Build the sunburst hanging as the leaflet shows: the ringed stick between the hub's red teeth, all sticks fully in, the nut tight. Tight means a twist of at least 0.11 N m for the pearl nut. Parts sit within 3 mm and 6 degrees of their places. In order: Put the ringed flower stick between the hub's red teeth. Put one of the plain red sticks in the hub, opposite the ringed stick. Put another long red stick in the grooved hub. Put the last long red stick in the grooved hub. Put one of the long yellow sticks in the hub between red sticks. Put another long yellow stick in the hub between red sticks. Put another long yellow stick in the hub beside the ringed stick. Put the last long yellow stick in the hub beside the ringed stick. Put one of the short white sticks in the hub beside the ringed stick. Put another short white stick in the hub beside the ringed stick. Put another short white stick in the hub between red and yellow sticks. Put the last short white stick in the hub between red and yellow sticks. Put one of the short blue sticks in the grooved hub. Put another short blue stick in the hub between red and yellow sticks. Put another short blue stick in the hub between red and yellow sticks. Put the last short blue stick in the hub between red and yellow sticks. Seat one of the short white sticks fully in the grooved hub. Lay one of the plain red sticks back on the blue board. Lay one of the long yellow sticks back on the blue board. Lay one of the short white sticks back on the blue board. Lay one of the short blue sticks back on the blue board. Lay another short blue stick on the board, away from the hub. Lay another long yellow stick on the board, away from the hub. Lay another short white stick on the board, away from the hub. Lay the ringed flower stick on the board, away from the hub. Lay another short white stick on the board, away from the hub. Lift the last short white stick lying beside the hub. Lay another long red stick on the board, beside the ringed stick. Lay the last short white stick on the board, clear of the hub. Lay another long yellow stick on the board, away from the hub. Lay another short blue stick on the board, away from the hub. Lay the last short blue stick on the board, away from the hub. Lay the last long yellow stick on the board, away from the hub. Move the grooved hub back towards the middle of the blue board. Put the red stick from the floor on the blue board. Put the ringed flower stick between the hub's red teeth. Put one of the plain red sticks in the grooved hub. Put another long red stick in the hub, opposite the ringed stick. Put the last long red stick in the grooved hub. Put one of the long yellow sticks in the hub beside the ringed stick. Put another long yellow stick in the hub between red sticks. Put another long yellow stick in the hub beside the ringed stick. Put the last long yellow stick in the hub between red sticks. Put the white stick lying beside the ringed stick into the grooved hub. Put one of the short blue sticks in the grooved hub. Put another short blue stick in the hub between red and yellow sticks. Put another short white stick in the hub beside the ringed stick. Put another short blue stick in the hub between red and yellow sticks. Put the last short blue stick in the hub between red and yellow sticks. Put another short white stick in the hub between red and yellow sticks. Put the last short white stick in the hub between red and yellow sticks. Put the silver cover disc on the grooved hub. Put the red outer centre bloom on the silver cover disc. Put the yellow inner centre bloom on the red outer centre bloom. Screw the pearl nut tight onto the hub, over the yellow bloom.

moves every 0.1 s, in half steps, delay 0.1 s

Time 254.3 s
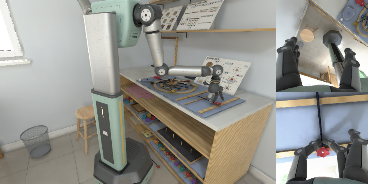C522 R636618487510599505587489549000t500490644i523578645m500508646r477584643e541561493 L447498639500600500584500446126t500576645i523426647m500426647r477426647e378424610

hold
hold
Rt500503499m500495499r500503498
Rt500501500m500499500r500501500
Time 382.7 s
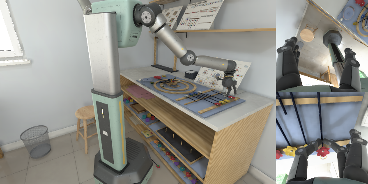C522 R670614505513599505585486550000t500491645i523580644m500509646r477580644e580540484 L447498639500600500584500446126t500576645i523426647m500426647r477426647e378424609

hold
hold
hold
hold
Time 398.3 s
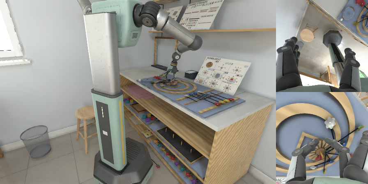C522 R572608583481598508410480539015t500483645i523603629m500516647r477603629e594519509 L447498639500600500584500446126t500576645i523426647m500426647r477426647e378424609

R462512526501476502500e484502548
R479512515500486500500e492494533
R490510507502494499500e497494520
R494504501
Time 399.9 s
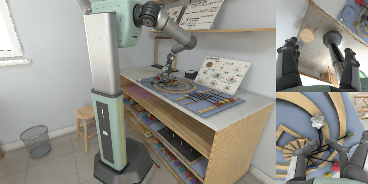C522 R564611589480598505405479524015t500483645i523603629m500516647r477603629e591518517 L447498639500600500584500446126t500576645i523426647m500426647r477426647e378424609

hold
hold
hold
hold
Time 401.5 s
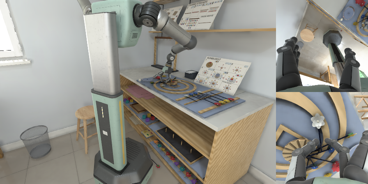C522 R565613588480598505405479524014t500483645i523603629m500514647r477603629e591519517 L447498639500600500584500446126t500576645i523426647m500426647r477426647e378424609

R501522497t500505500m500495500
R501510497t500505500m500496500
Rt500505500m500496500
Rt500505500m500495500
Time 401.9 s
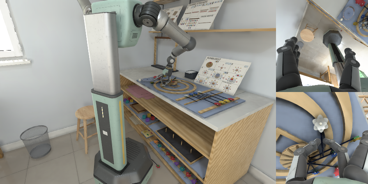C522 R565617588480598505405479524002t500489645i523603629m500509647r477603629e590521517 L447498639500600500584500446126t500576645i523426647m500426647r477426647e378424609

R499500498t500502499i500499501m500496498r500499501
Rt500505497i500494505m500490495r500494505
hold
Rt500507497i500494505m500489495r500494505
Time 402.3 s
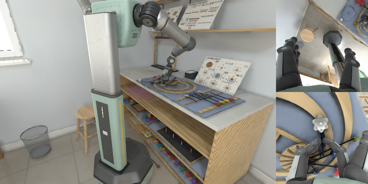C522 R565618588480598505405479524001t500490645i523600631m500508646r477600631e590521517 L447498639500600500584500446126t500576645i523426647m500426647r477426647e378424609

Ri500494505m500490496r500494505
Ri500494505r500494505
Ri500493505r500493505
Ri500493504r500493505
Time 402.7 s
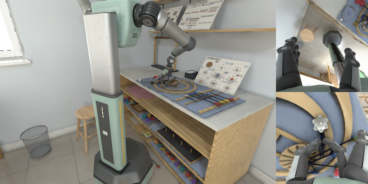C522 R565618588480598505405479524000t500490645i523592638m500508646r477593638e590521517 L447498639500600500584500446126t500576645i523426647m500426647r477426647e378424609

hold
Ri500495503r500496502
Ri500493504r500499501
hold
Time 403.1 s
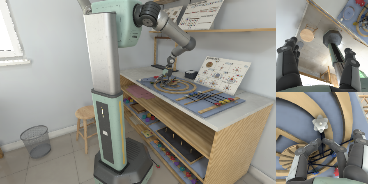C522 R565618588480598505405479524000t500490645i523586641m500508646r477587641e590521517 L447498639500600500584500446126t500576645i523426647m500426647r477426647e378424609

Ri500496502r500498501
Ri500498501r500499500
hold
Ri500498501r500498501
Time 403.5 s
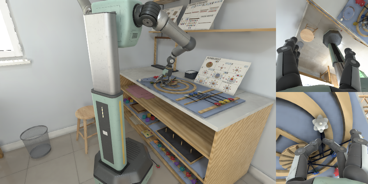C522 R565618588480598505405479524000t500490645i523581644m500508646r477586642e590521517 L447498639500600500584500446126t500576645i523426647m500426647r477426647e378424609

Rr500496502
hold
hold
Rr500497501
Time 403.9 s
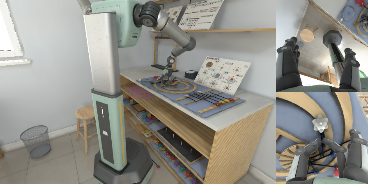C522 R565618588480598505405479524000t500490645i523580645m500508646r477583643e590521517 L447498639500600500584500446126t500576645i523426647m500426647r477426647e378424609

hold
Ri500499500r500497501
hold
hold
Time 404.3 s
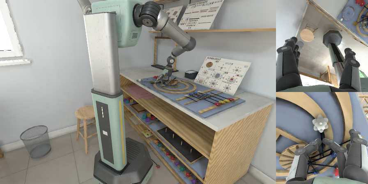C522 R565618588480598505405479524000t500490645i523579645m500508646r477579644e590521517 L447498639500600500584500446126t500576645i523426647m500426647r477426647e378424609

hold
hold
hold
hold
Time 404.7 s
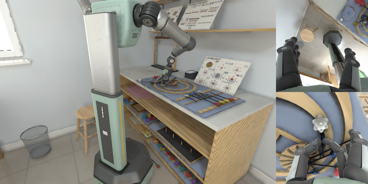C522 R565618588480598505405479524000t500490645i523578645m500508646r477579644e590521517 L447498639500600500584500446126t500576645i523426647m500426647r477426647e378424609

hold
hold
hold
hold
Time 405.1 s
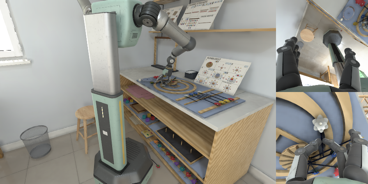C522 R565618588480598505405479524000t500490645i523578645m500508646r477579644e590521517 L447498639500600500584500446126t500576645i523426647m500426647r477426647e378424609

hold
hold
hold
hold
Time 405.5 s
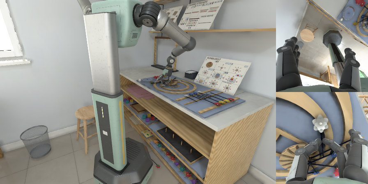C522 R565618588480598505405479524000t500490645i523578645m500508646r477579644e590521517 L447498639500600500584500446126t500576645i523426647m500426647r477426647e378424609

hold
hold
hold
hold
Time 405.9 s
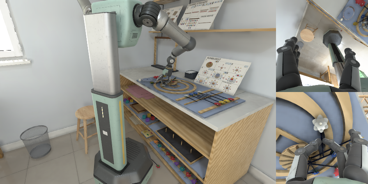C522 R565618588480598505405479524000t500490645i523578645m500508646r477579644e590521517 L447498639500600500584500446126t500576645i523426647m500426647r477426647e378424609

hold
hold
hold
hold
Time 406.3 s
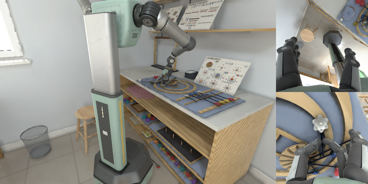C522 R565618588480598505405479524000t500490645i523578645m500508646r477579644e590521517 L447498639500600500584500446126t500576645i523426647m500426647r477426647e378424609

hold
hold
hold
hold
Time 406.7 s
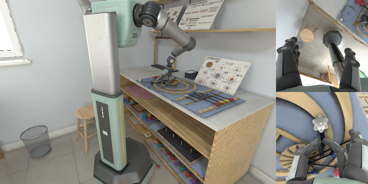C522 R565618588480598505405479524000t500490645i523578645m500508646r477579644e590521517 L447498639500600500584500446126t500576645i523426647m500426647r477426647e378424609

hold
R499492498
R499484498
R501476497
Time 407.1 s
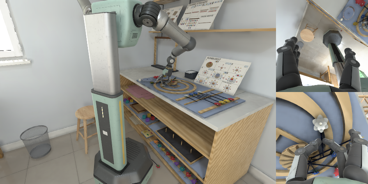C522 R565616588480598505405479524000t500490645i523578645m500508646r477579644e590520517 L447498639500600500584500446126t500576645i523426647m500426647r477426647e378424609

R500472496
R503468492500504500500
R503470485500512500500
R510474466498526501500
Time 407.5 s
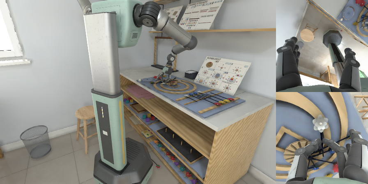C522 R565610587480598506406479528000t500490645i523578645m500508646r477579644e593518514 L447498639500600500584500446126t500576645i523426647m500426647r477426647e378424609

R516482444496540500500
R525488422496558500500
R527496403496570502500
R531498390496580502500
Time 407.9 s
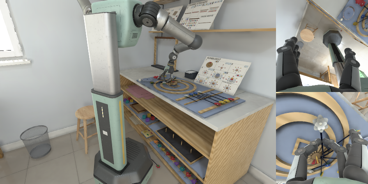C522 R570608574483598510421480558000t500490645i523578645m500508646r477579644e597516494 L447498639500600500584500446126t500576645i523426647m500426647r477426647e378424609

R534498386496586502500
R536498385495588503500e506450385
R535500383495588503500e502438394
R533500384496588505500
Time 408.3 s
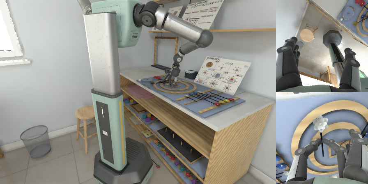C522 R577607549490598516473482595000t500490645i523578645m500508646r477579644e599506468 L447498639500600500584500446126t500576645i523426647m500426647r477426647e378424609

R533498384498590505500
R534498386498588505500
R533502384498586505500
R531508390500584504500
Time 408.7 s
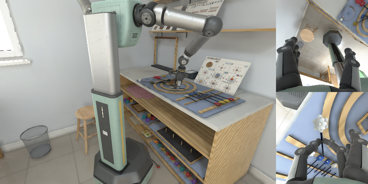C522 R586608521499598518546485587000t500490645i523578645m500508646r477579644e596488451 L447498639500600500584500446126t500576645i523426647m500426647r477426647e378424610

R529514400499578503500
R524522416499564503500
R517526437501548502500
R509522460500530500500
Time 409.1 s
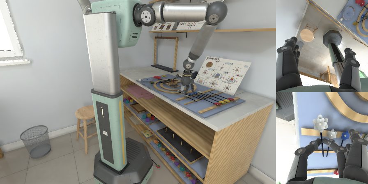C522 R591612504505598517581486558000t500490645i523578645m500508646r477579644e594480446 L447498639500600500584500446126t500576645i523426647m500426647r477426647e378424610

R504514478500516500500
R500506491
hold
hold
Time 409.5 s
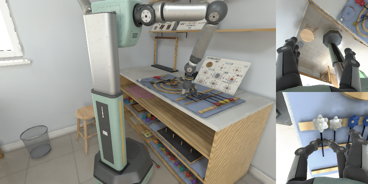C522 R592615500507598516587486548000t500490645i523578645m500508646r477579644e594480446 L447498639500600500584500446126t500576645i523426647m500426647r477426647e379424610

hold
hold
R497500499
hold
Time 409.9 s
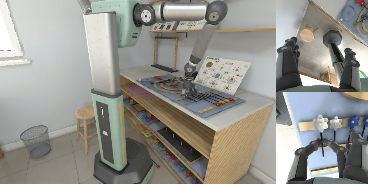C522 R592615500507598516586486548000t500490645i523578645m500508646r477579644e594480446 L447498639500600500584500446126t500576645i523426647m500426647r477426647e378424610

R497498499
hold
hold
hold
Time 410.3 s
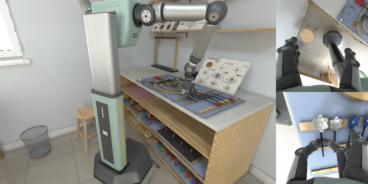C522 R592615500507598516586486548000t500490645i523578645m500508646r477579644e594480446 L447498639500600500584500446126t500576645i523426647m500426647r477426647e378424610

hold
hold
hold
hold
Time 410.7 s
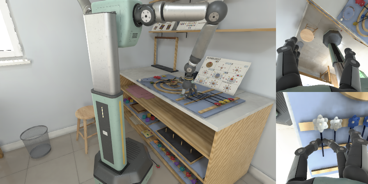C522 R592615500507598516586486548000t500490645i523578645m500508646r477579644e594480446 L447498639500600500584500446126t500576645i523426647m500426647r477426647e378424610

hold
hold
hold
hold
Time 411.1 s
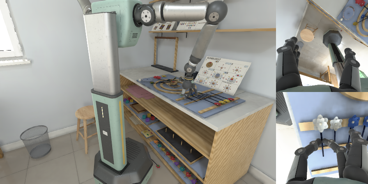C522 R592615500507598516586486548000t500490645i523578645m500508646r477579644e594480446 L447498639500600500584500446126t500576645i523426647m500426647r477426647e378424610

hold
hold
hold
hold
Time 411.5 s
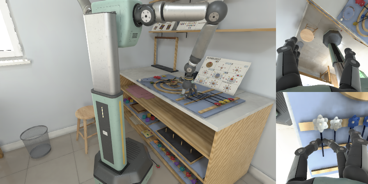C522 R592615500507598516586486548000t500490645i523578645m500508646r477579644e594480446 L447498639500600500584500446126t500576645i523426647m500426647r477426647e378424610

hold
R499508494504502503500
R502516490506504504500
R502516490506504504500
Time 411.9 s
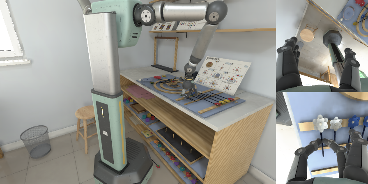C522 R593616499505598518587486547000t500490645i523578645m500508646r477579644e594481446 L447498639500600500584500446126t500576645i523426647m500426647r477426647e378424610

R500512496
R497508499502500499500
R497504499
hold
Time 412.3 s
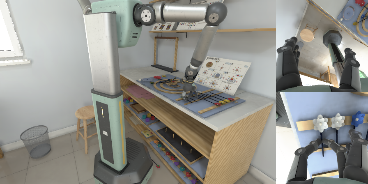C522 R593619498505598520588486546000t500490645i523578645m500508646r477579644e594482446 L447498639500600500584500446126t500576645i523426647m500426647r477426647e378424610

hold
hold
hold
hold
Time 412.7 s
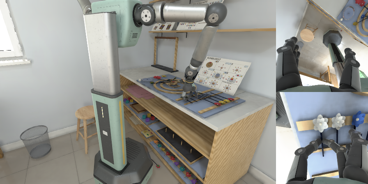C522 R593619498505598520588486546000t500490645i523578645m500508646r477579644e594482446 L447498639500600500584500446126t500576645i523426647m500426647r477426647e378424610

hold
hold
hold
hold
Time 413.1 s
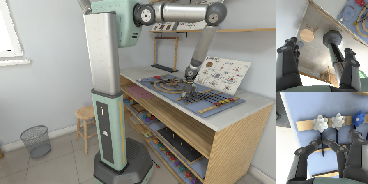C522 R593619498505598520588486546000t500490645i523578645m500508646r477579644e594482446 L447498639500600500584500446126t500576645i523426647m500426647r477426647e378424610

hold
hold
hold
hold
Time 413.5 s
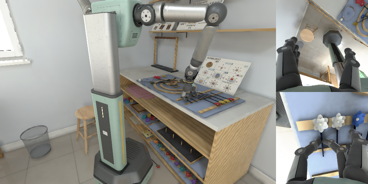C522 R593619498505598520588486546000t500490645i523578645m500508646r477579644e594482446 L447498639500600500584500446126t500576645i523426647m500426647r477426647e378424610

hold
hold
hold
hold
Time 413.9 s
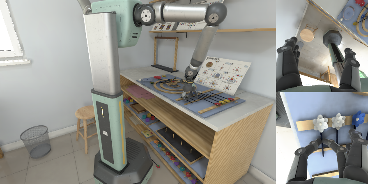C522 R593619498505598520588486546000t500490645i523578645m500508646r477579644e594482446 L447498639500600500584500446126t500576645i523426647m500426647r477426647e378424610

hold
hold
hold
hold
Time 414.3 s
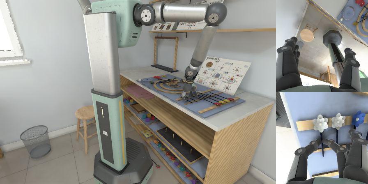C522 R593619498505598520588486546000t500490645i523578645m500508646r477579644e594482446 L447498639500600500584500446126t500576645i523426647m500426647r477426647e378424610

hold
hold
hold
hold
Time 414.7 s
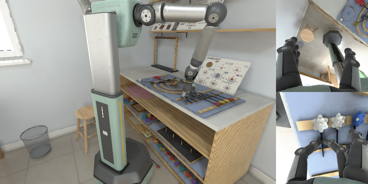C522 R593619498505598520588486546000t500490645i523578645m500508646r477579644e594482446 L447498639500600500584500446126t500576645i523426647m500426647r477426647e378424610

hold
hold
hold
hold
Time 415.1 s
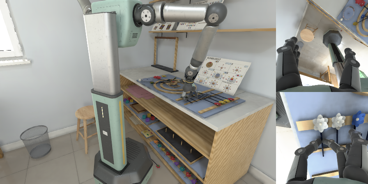C522 R593619498505598520588486546000t500490645i523578645m500508646r477579644e594482446 L447498639500600500584500446126t500576645i523426647m500426647r477426647e378424610

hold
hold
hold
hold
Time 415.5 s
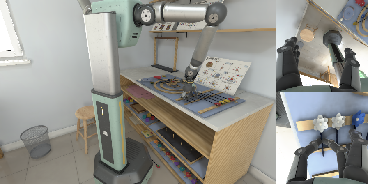C522 R593619498505598520588486546000t500490645i523578645m500508646r477579644e594482446 L447498639500600500584500446126t500576645i523426647m500426647r477426647e378424610

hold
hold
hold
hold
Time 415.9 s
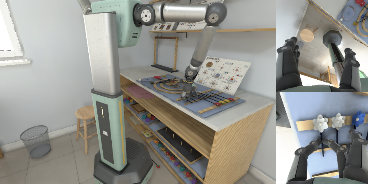C522 R593619498505598520588486546000t500490645i523578645m500508646r477579644e594482446 L447498639500600500584500446126t500576645i523426647m500426647r477426647e378424610

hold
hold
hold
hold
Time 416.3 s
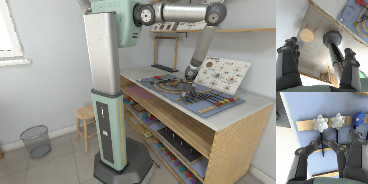C522 R593619498505598520588486546000t500490645i523578645m500508646r477579644e594482446 L447498639500600500584500446126t500576645i523426647m500426647r477426647e378424610

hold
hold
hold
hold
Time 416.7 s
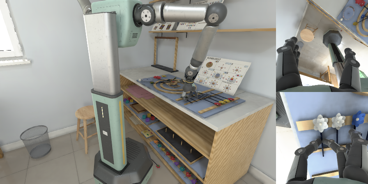C522 R593619498505598520588486546000t500490645i523578645m500508646r477579644e594482446 L447498639500600500584500446126t500576645i523426647m500426647r477426647e378424610

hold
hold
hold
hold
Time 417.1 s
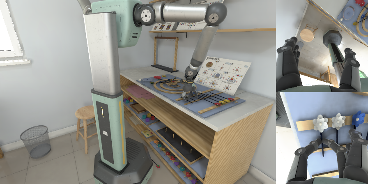C522 R593619498505598520588486546000t500490645i523578645m500508646r477579644e594482446 L447498639500600500584500446126t500576645i523426647m500426647r477426647e378424610

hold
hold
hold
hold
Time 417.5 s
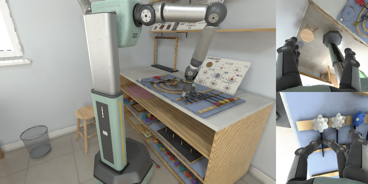C522 R593619498505598520588486546000t500490645i523578645m500508646r477579644e594482446 L447498639500600500584500446126t500576645i523426647m500426647r477426647e378424610

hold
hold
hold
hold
